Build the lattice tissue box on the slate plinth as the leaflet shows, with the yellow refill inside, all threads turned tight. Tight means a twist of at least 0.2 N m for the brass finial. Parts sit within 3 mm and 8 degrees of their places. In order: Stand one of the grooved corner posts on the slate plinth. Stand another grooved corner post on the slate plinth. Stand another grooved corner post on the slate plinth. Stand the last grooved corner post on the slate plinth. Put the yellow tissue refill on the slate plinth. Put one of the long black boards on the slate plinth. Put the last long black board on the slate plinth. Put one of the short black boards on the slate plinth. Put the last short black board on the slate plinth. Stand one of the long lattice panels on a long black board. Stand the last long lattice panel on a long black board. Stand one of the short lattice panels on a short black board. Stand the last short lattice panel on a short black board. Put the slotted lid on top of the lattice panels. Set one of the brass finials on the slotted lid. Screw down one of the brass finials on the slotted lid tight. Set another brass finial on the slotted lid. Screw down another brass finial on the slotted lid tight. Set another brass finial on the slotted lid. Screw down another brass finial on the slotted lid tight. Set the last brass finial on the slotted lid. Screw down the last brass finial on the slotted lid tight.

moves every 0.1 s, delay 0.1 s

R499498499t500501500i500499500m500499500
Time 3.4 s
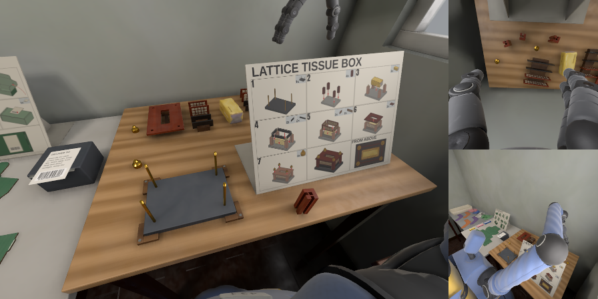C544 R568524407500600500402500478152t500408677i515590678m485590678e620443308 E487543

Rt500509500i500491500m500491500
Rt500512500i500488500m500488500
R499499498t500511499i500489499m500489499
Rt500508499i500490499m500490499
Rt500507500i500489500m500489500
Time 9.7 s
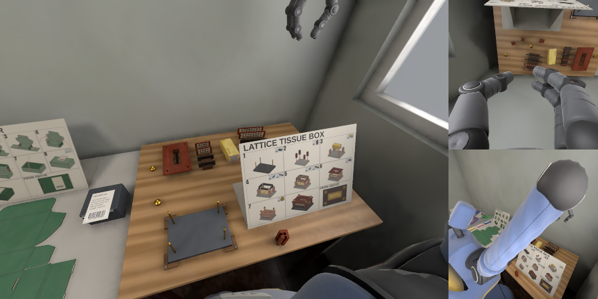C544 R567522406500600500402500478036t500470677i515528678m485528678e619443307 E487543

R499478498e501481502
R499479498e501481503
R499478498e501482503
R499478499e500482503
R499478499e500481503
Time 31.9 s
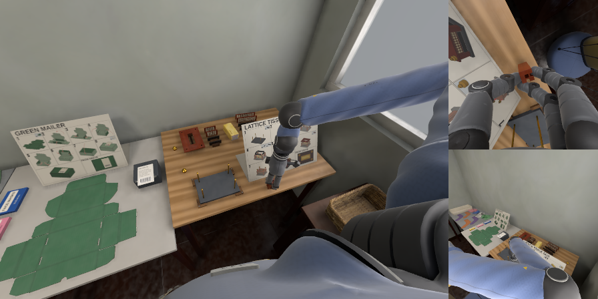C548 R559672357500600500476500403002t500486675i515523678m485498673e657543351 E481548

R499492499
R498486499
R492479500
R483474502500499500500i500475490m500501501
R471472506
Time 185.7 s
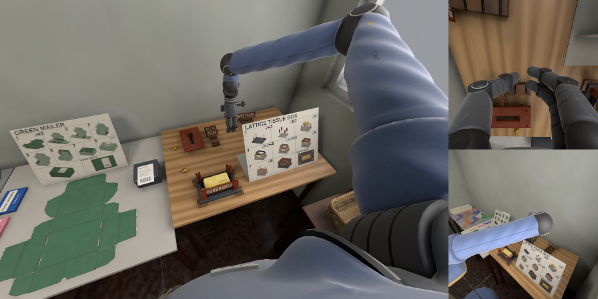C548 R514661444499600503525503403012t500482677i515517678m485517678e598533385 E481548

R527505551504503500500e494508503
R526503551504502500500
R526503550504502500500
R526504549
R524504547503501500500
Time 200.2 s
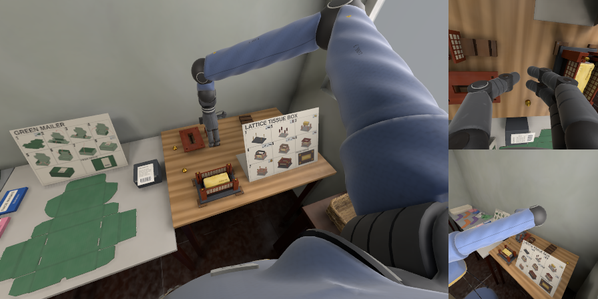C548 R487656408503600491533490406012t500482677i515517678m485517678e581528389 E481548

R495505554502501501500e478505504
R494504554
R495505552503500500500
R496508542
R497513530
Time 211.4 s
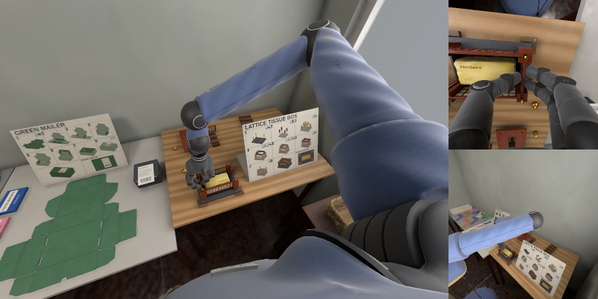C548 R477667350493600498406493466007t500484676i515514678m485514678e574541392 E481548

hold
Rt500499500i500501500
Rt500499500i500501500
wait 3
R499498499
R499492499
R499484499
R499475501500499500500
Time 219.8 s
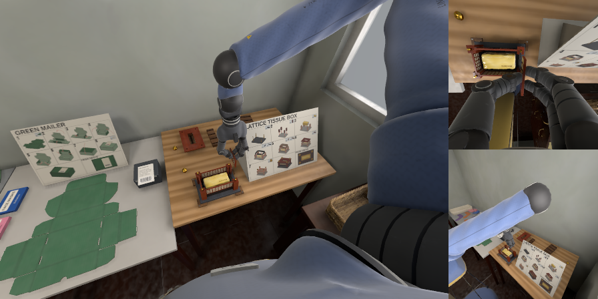C548 R513637364507600503594493532000t500489676i515511678m485510677e600497375 E481548

R500528497e502533512
R500518497e508534509
R501508497e508522504
Re505508500
hold
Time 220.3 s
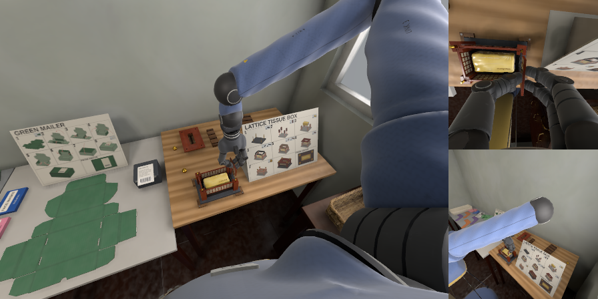C548 R514649363507600502594493533000t500489676i515511678m485510677e600511380 E481548

R498499499
hold
hold
hold
R499504497503499500500
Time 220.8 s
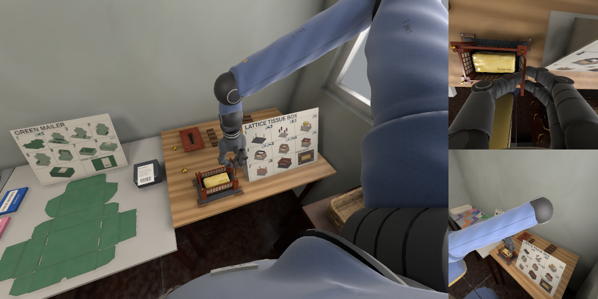C548 R514649363506600502594493533000t500489676i515511678m485510677e600511380 E481548

R498510496506498500500
R498512496506499501500i500486494m500487495
R499511496505500501500
R501508497503500501500
R500506498
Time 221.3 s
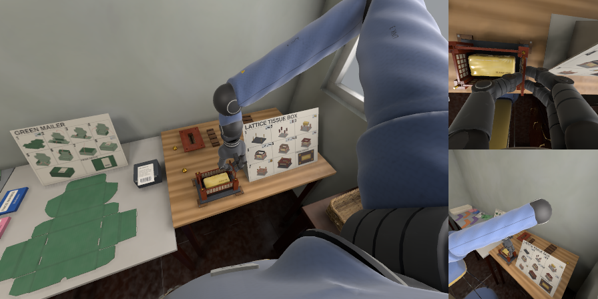C548 R513655362505599510594491534000t500489676i515510678m485510678e596514382 E481548

R499502498
R499500498
R499499499499500499500
R499500499498500499500
R499500499498499499500
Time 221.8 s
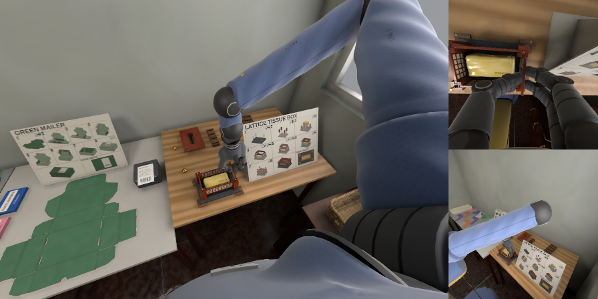C548 R513656362506599509594491534000t500489676i515510677m485510678e596516383 E481548

R499500499
R499499499499501500500
R500499500499502500500
R500500500498501499500
R498500500497499499500
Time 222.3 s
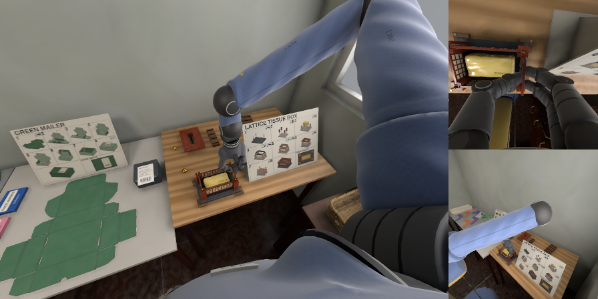C548 R513657362506600507594492533000t500489676i515510677m485510678e596516383 E481548

R498500499
hold
hold
hold
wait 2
R499505499
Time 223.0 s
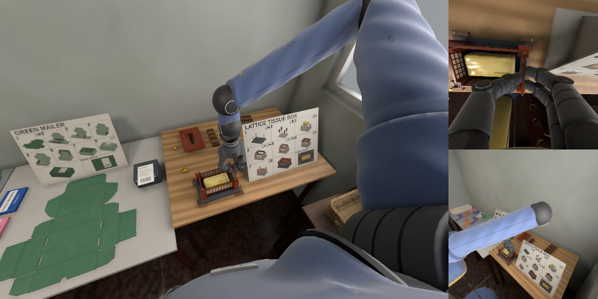C548 R513657363507600505594492535000t500489676i515510677m485510678e596517383 E481548

R499512499
R500517500500500499500e495512504
R500517500
R499513499e502516503
R500509498e508518502
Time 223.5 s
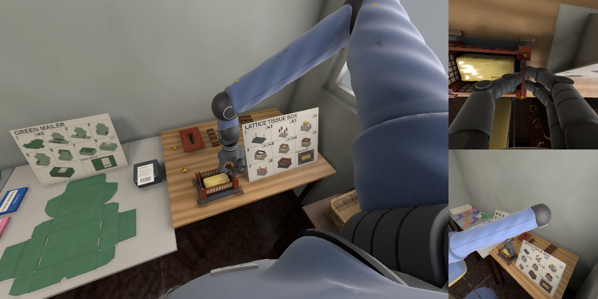C548 R513664363508600505593491535000t500489676i515510677m485510678e593521385 E481548

Re508512501
hold
hold
hold
R499499499t500513494i500489495m500490496
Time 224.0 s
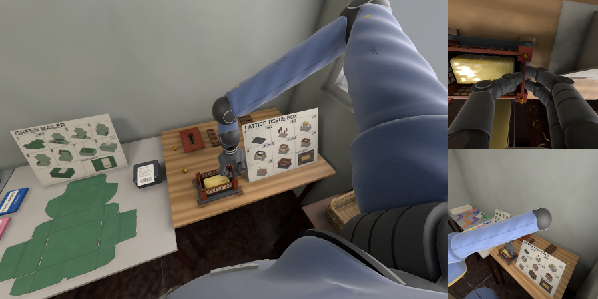C548 R513667363508600505593491535000t500489676i515510677m485510678e594527386 E481548

Rt500504499i500496499m500496499
Rt500499500i500501500m500501500
Rt500498500i500502500m500502500
Rt500497499i500503499m500503499
Rt500496500i500504500m500504500
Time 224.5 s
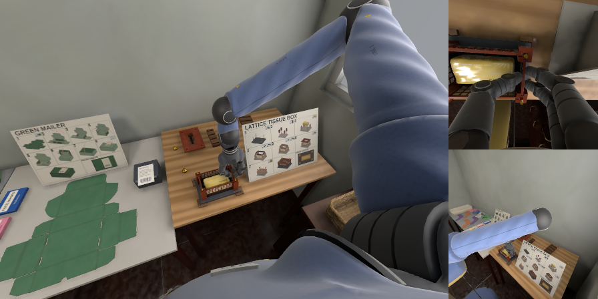C548 R513667363508600505593491535003t500486677i515512678m485512678e594527386 E481548

Rt500492500i500507500m500508500
Rt500494500
Rt500496500i500505500
hold
hold
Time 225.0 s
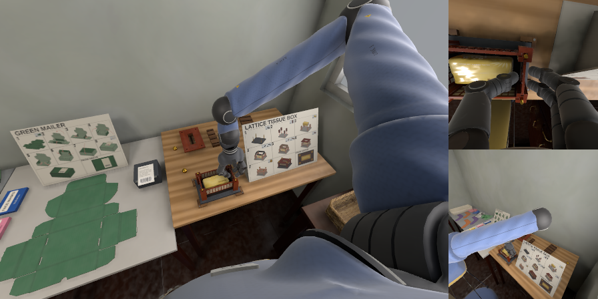C548 R513667363508600505593491535018t500479676i515519678m485520678e594526386 E481548

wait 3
R499498499
R499494499
R499489499
R500484498
R500480498
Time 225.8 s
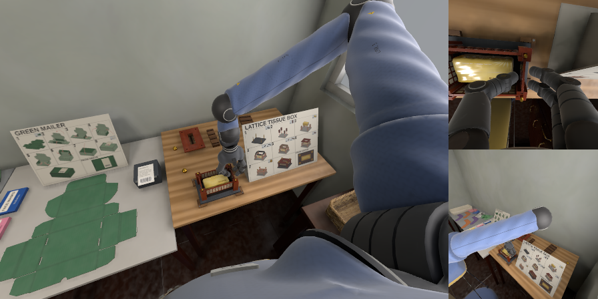C548 R513664363508600505593491534019t500479676i515521678m485520678e595525385 E481548

R499482498
R499487499
R499493499
hold
hold
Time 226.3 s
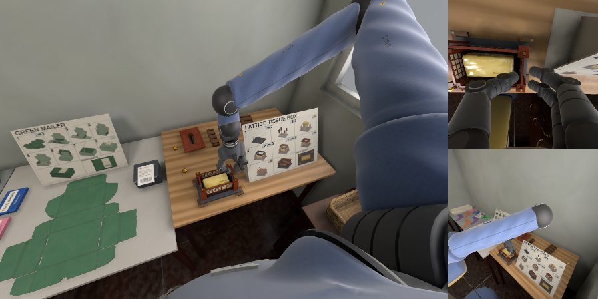C548 R513658363508600505593491535019t500479676i515521678m485520678e597520384 E481548

R499492499t500495500i500505500m500505500
R498484501t500486500i500513500m500513500e505489495
R494478508t500483500i500516500m500516500e505484494
R488476516499500500500m500513500e502486495
R479487530499500501500e495494500
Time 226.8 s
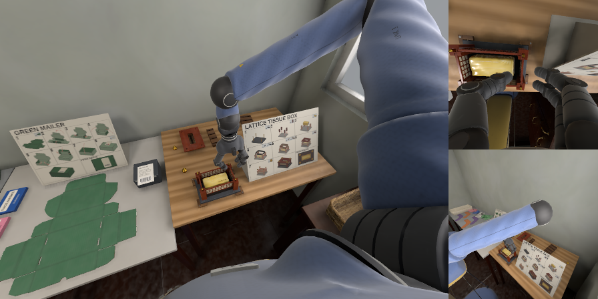C548 R511650366507600505593491535046t500464676i515533678m485533678e597515382 E481548

R472503541
R469512546500500501500
R469514546500500502500
R469514545500500502500e477513509
R470514545e473512509
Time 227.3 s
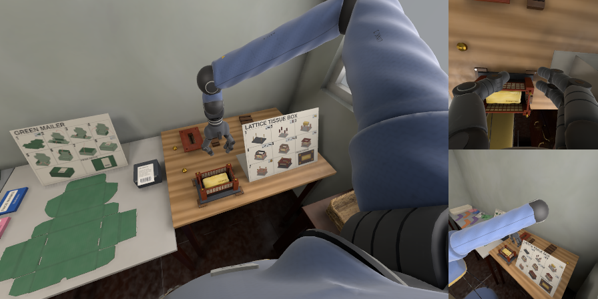C548 R496654389505600502594494535054t500461676i515537678m485538678e588517385 E481548

R469514546501500502500e472514508
R469515545
R470515546501500502500
R469515546500500502500
R469514546501500502500
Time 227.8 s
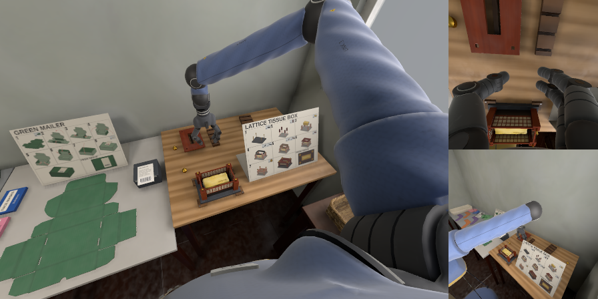C548 R479662415503600501594497535054t500461676i515537678m485538678e571524389 E481548

R470514544501499502500e462518505
R474512538e466516503
R478510531501500502500e472516502
R485507522
R491504514
